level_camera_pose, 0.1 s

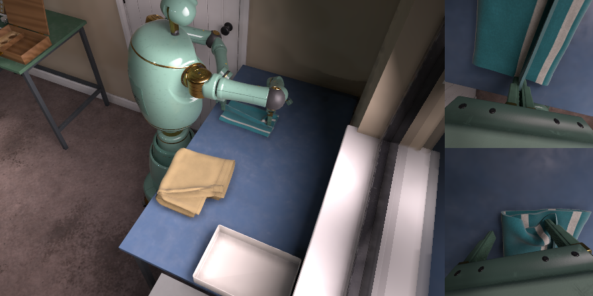R 252 1318 1298, -1 100 -2, -22 -3 -98, 104. L 6 1302 1348, 0 100 -1, -35 -1 -94, 3. Base. Camera 1338, 0 77 63, 100 0 0
R563829574499600498478497402104 L501826587500600499465499406003 B500500500

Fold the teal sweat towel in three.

R563830574499600498479498402104 L501826587500600499465499406000
